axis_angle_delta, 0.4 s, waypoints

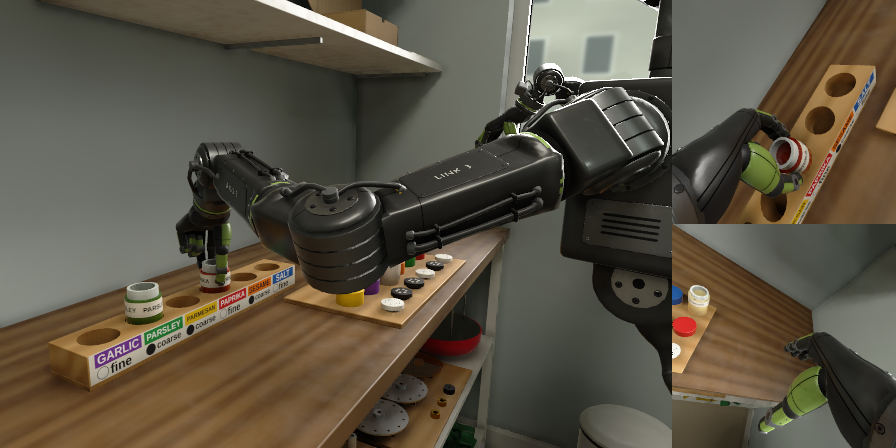R 453 -368 256, 0 -1 -100, 100 0 0, 96, tips 15 -12 123, 21 106 124, 4 106 125, -13 107 122, -28 104 102. L 575 405 79, 0 0 -100, -97 23 0, 50, tips 16 -12 124, 24 -78 125, 7 -77 125, -10 -43 56, -22 -42 51. Base. Camera -132 811 333, 69 -69 -21, -70 -71 2

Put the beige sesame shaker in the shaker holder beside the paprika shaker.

right position: 0.0 0.0 0.0
left position: -0.2 -3.3 1.7; gripper: 7.0; thumb: -0.1 0.8 0.0; index: 0.0 -1.1 0.0; middle: 0.0 -1.3 0.0; ring: 0.0 0.3 0.8; little: 0.0 0.2 0.4
